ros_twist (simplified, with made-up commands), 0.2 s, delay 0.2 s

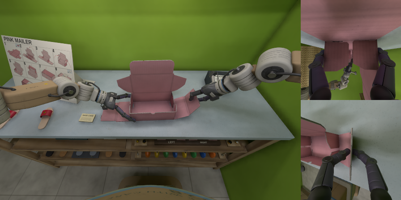R 481 -210 77, 32 41 -85, 3 -91 -42, 0, tips 0 -9 146, 0 8 148. L 465 84 32, 4 -84 -54, 100 5 0, 126, tips 0 72 146, 0 -73 146. Base. Head 0 50. Camera 100 -1 531, 64 0 -77, 0 -100 0

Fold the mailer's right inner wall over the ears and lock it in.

right_twist: {linear: {x: -0.007, y: 0.156, z: 0.087}, angular: {x: -0.64, y: -0.03, z: 0.01}}
right_gripper: {position: 0.000}
right_thumb: {thumb_x: 0.000, thumb_y: 0.044, thumb_z: -0.021}
right_index: {index_x: 0.000, index_y: -0.068, index_z: -0.037}
left_twist: {linear: {x: 0.000, y: 0.004, z: 0.000}, angular: {x: 0.00, y: 0.00, z: 0.00}}
left_gripper: {position: 0.115}
left_thumb: {thumb_x: 0.000, thumb_y: 0.000, thumb_z: 0.000}
left_index: {index_x: 0.000, index_y: 0.000, index_z: 0.000}
cmd_vel: {linear: {x: 0.000, y: 0.000}, angular: {z: 0.00}}
head: {pan: 0.00, tilt: 0.00}
